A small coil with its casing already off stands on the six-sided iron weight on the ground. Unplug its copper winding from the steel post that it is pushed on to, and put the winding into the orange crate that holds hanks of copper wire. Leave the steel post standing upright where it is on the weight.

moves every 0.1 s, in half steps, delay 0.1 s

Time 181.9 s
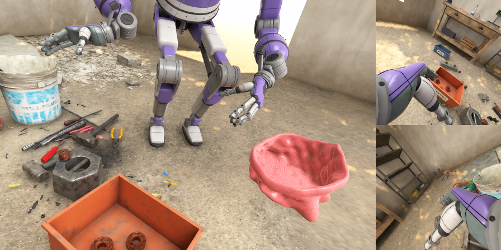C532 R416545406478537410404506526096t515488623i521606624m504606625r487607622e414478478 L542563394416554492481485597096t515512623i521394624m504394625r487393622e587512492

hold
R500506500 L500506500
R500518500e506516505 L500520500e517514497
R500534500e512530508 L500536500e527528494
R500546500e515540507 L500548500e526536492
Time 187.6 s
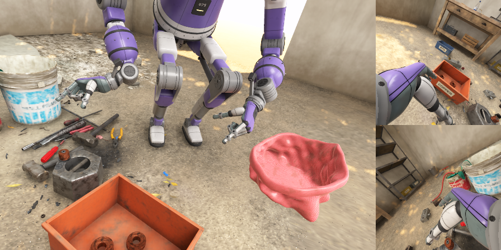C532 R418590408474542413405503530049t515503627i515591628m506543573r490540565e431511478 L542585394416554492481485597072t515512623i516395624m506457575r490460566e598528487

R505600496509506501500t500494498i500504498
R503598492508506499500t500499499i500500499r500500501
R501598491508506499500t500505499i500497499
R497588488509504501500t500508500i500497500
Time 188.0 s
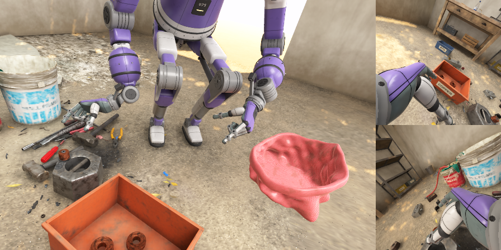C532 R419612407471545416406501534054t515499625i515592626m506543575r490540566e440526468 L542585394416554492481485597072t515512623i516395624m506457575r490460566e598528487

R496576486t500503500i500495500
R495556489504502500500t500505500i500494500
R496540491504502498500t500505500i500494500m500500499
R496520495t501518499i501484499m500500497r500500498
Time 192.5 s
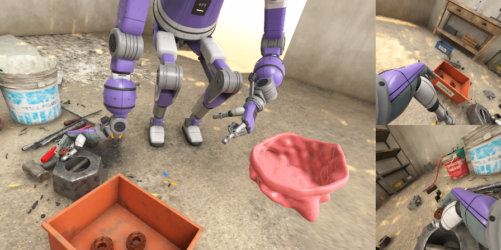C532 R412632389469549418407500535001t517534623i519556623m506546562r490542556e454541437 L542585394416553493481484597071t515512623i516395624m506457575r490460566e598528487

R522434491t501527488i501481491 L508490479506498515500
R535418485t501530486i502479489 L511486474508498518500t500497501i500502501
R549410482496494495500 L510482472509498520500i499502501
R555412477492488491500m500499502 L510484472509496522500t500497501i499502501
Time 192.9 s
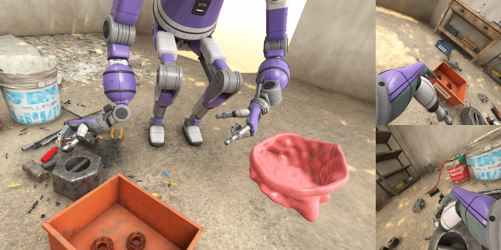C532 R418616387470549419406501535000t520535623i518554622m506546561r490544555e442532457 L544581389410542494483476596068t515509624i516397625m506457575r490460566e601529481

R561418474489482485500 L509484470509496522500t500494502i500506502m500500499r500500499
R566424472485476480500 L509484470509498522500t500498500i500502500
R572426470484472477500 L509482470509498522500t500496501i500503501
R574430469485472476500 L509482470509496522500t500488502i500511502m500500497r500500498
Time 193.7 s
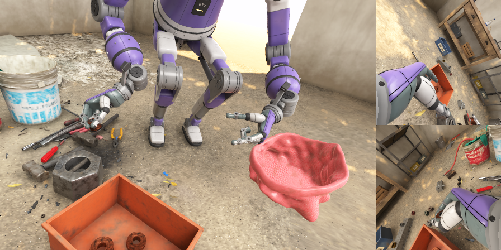C532 R447585375509538408405531503000t520535623i517554622m506546560r490544555e430521466 L547573377401513494489459591053t515500626i515407627m506456573r490460565e600533472

R579444466486474478500 L505484472510496519500r500500501
R581444466486474478500 L505482472509496522500t500498499i500502499
R583446465485472476500 L505482470509496522500t500498499i500503499
R584448467485472476500 L503482471509498522500t500497500i500503500
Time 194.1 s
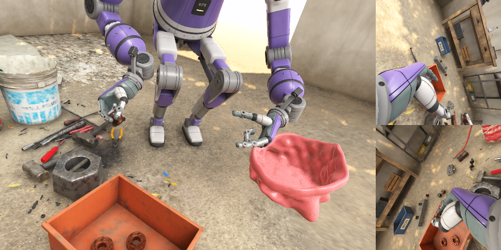C532 R468571367536523410415548478000t520535623i517554622m506546561r490544555e426520462 L548568369401495491495450587054t515501625i515407626m506457574r490460566e598535465

R583450465487474475500 L501480471509498522500
R585452464487474475500 L501480471509496522500t500490501i500510501m500500498r500500499
R588452463485472476500 L499480472509496522500t500499500i500501500m501500500r499500500
R587456465486472478500t498529486 L497482473509498522500t500498500i500503500r500500501
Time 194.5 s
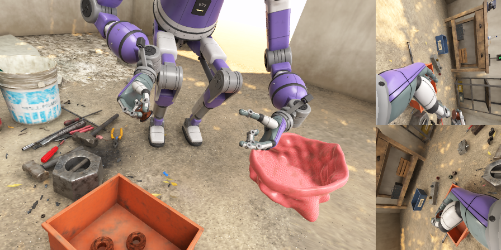C532 R485561361554508416429558460000t520535623i517554622m506546561r490544555e426523457 L548564364403481489501444583049t515497625i515411626m506457574r490460566e597537461

R589456464488472477500 L497480473509498522500t500499499m500500501r500500501
R589458464488474477500 L494480474509496522500i500503500
R592462465488474477500 L492480475509496522500
R592466465488474477500 L488480477509498522500t500495500i500505500r500500499
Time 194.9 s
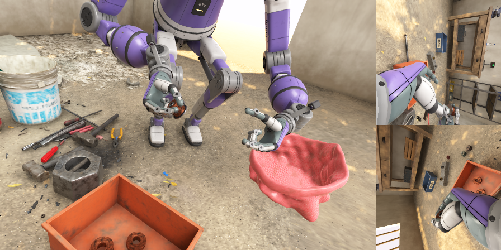C532 R505550353569489429450564442000t519535623i517554622m506546561r490544555e430529447 L548559358407465485510440579044t516494624i515414626m506457574r490460566e594538456

R584470469489476479500e542532461 L485482480508498518500t500483499i501516498m500500497r500500497
R578478474490478481500e544528466 L482482484507498517500t500497500i500501499m500500501r500500499
R560490483492482486500 L485488491507498512500i500497500m500500501r500500501
R544498490494488492500 L490492496506498508500
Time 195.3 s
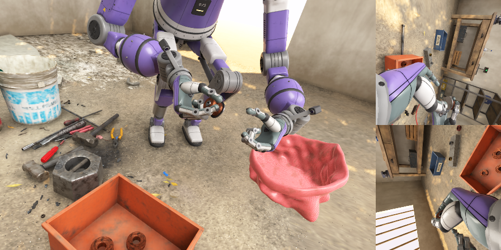C532 R526543347578470445474564428000t519535623i517554622m506546561r490544555e441537438 L545554353414452481518436575030t516484624i516423625m506457573r490460565e590539453

R524502496498494494500t497529486 L493496499502498506500
hold
hold
hold
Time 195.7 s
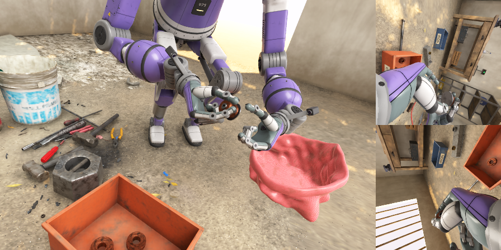C532 R531542346579466448479564426000t518535623i517554622m506546561r490544555e443538437 L543553352416450479520436574038t515489624i515417626m506457575r490460566e590540453

R500500500
hold
Lt500499500
L488494498i500501500
L476488499501498502500t500498500i500502500
L471484497502496504500t500496500i500504500m500500499r500500499
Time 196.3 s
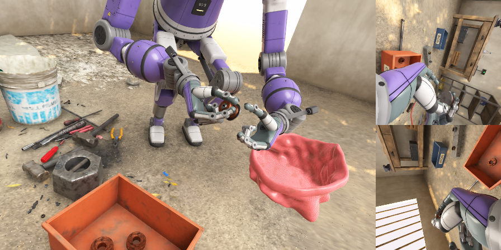C532 R531543346579467448479564426000t518535623i517554622m506546561r490544555e443538437 L541552352416450478519436574037t515488624i515418626m506457575r490460566e589540454

L470484495503496501500t500499500i500501500r500500499
L472484495503496501500t500497500i500503500
L474484494i500501500r500500501
Rt497530485 L478486494t500497500i500504500r500500501
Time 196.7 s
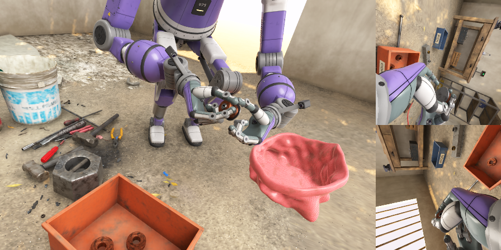C532 R531543346579467448479564426000t518535623i517554622m506546561r490544555e443538437 L536549351418449475518435574033t515486624i515420626m506457574r490460565e587541454

L486492497t500499500i500502500m500500501
L492494497t500496500i500505500
L495496498t500495499i500505499m501500500r500500499
L496498500t500499500i500502500m500499500r500500499
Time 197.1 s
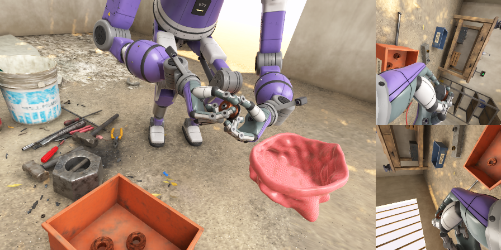C532 R531543346579467448479564426000t518535623i517554622m506546561r490544555e443538437 L533547350418449475518435574028t516483624i515424626m506457574r490460566e586541454

Lt500499500i500503500m500500499
Lt500494500i501508499m500500498r500500499
L500500500t500497500i500502500m500501500r500500501
Lt499496500i499504500m500500501r500500501
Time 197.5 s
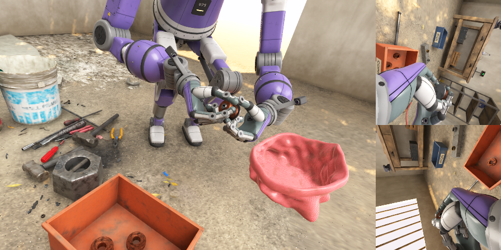C532 R531543346579467448479564426000t518535623i517554622m506546561r490544555e443538437 L532547350418449475518435574021t516479624i516431625m506456573r490460565e586541454

Ri504481491 Lt499499500i499500500
Lt500493499i500508499m500500499r500500498
Lt501486497i502513496m500500497r500500497
Lt501484496i502515496
Lt501484496i502516495m500500497r500500497
Li502515496m500500497r500500497
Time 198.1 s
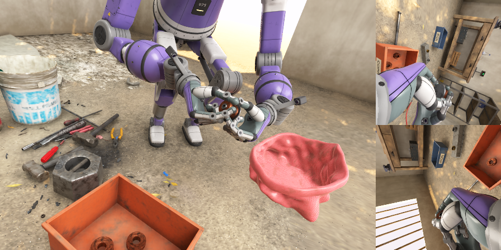C532 R531543347579466448479564426001t517535623i517554623m506546561r490544555e443538437 L532547350418449475518435574016t515475624i515433625m507457571r490460563e586541454

Lm500500497
Lm500500497r500500497
hold
Lm500500497r500499497
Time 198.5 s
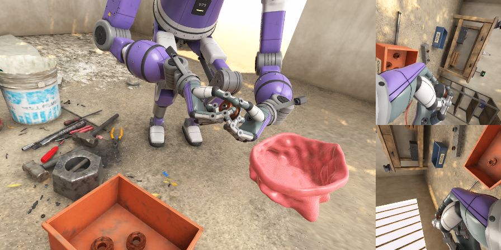C532 R531543346579466448479564426001t516535623i517554623m506546561r490544555e443538437 L532547350418449475518435574015t515475623i515433625m507457568r490460560e586541454

hold
Lm500500497r500499498
hold
hold
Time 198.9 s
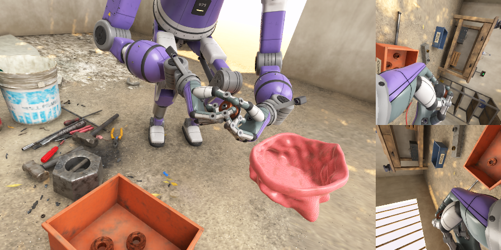C532 R531543346579466448479564426001t516535623i517554623m506546561r490544555e444538437 L532547350418449475518435574015t515475623i515433625m507457565r490459557e586541454

Rt498528487i503484493 Lm500499499r500499499
Rt497521491i502492497
R502500499t496516494i501496499
R503502501t496512496i500499500
R505504502t497509497i499501500
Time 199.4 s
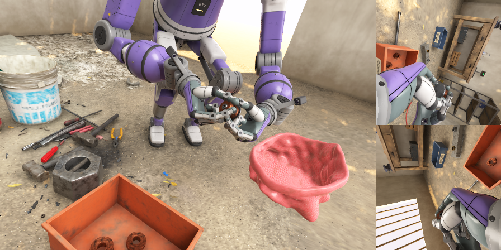C532 R531543346579466448479564426002t516534623i517556623m506546561r490544555e444538437 L532547350418449475518435574015t516474623i515433625m507456563r490458556e586541454

R505504502t498507498i499501500
R507504501t498506498i499502500
Rt499505499
R505502502t499504499i500502500
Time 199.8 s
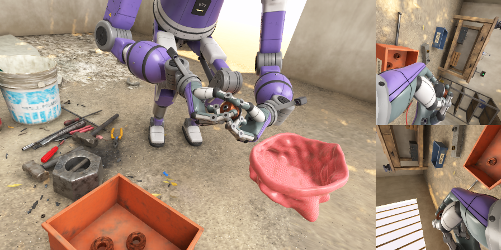C532 R531543347579467448479564426004t516533623i516558624m506546561r490544555e444538437 L533547350418449475518435574015t515474623i515433625m507456563r490458556e586541454

Rt500503500i500499500m500499502r500499501
Ri500499500
Rt499502499i500499500m500499503r500499502
Ri500501500
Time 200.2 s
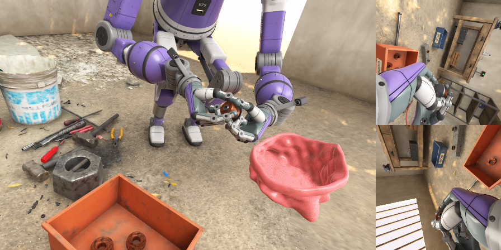C532 R532543347579467448479564426005t517532624i516559624m506545562r490543556e445538437 L533547350418449475518435574015t515474623i515433625m507456563r490458556e586541454

hold
Rt498502500m500499503r500500501
Rt498501500i500501500m500499503r500499501
Rm500499504r500499502
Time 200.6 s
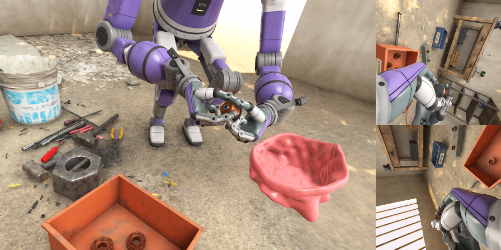C532 R532544347579467448479564426006t517532624i516560624m506545564r490543558e445538437 L533547350418449475518435574015t515474623i515433625m507456563r490458556e586541454

R504500500t498500500i499501501r500499502
Rm500500504r500499502
R505500502i500501500m500500504r500500502
R505502502r500500502
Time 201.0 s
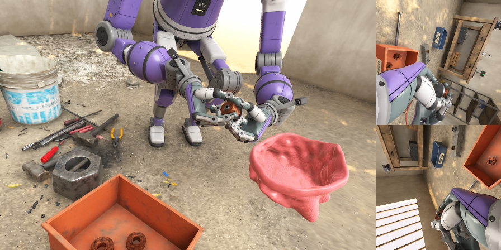C532 R532544347579467448479564426007t517531624i515562625m506544566r490541560e445538437 L533547350418449475518435574015t515474623i516433625m507456563r490458556e586541454

hold
R504500500m500500503
hold
R500500500m500500503 L500500500500500500500
hold
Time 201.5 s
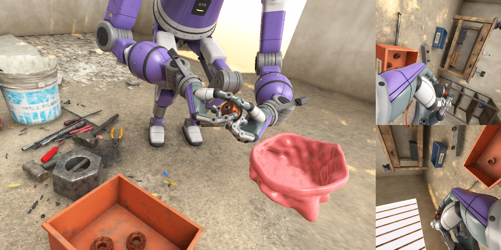C532 R532544347579467448479564426008t518531624i516563625m507544567r490541562e445538438 L533547350418449475518435574015t515474623i516433625m507456563r490458556e586541454

Rr500500501
Rm500500502
hold
Lt503486497i502517496m500499500r500499500
Rt499511496i501490497 Lt504475492i504527490
Rt501523491i503479492m500500501r500500498 Lt505468488i505533486
